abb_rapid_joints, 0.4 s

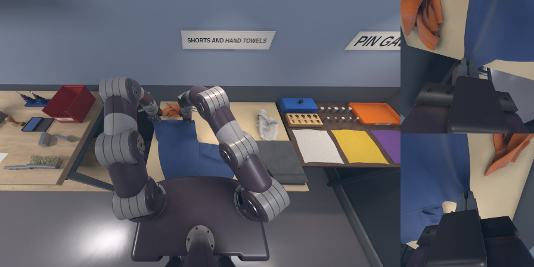R joints -31 65 -11 79 -9 37 -52, 544 75 928, 19 0 -98, 98 0 19, 6. L joints 10 42 19 83 4 25 -104, 547 271 928, 18 0 -98, -98 0 -18, 7. Torso joints 761. Base. Head 0 58. Camera 13 2 1623, 53 0 -85, 0 -100 0
T_ROB_R: MoveAbsJ [-30.9,65.4,-10.6,79.5,-9.5,36.5,-52.0], vmax, fine, tool0;
T_ROB_R: g_MoveTo 6.3;
T_ROB_L: MoveAbsJ [10.2,42.2,19.1,82.6,3.8,25.4,-103.6], vmax, fine, tool0;
T_ROB_L: g_MoveTo 6.6;
Set_torso [761.2];
Set_base [0.0,0.0,0.0];
Set_head [-0.1,58.0];

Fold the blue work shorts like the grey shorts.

T_ROB_R: MoveAbsJ [-33.5,55.9,-8.6,91.1,-11.0,33.2,-47.8], vmax, fine, tool0;
T_ROB_R: g_MoveTo 7.1;
T_ROB_L: MoveAbsJ [11.4,31.8,22.0,93.1,5.0,22.5,-105.9], vmax, fine, tool0;
T_ROB_L: g_MoveTo 7.2;
Set_base [-0.1,0.0,0.0];
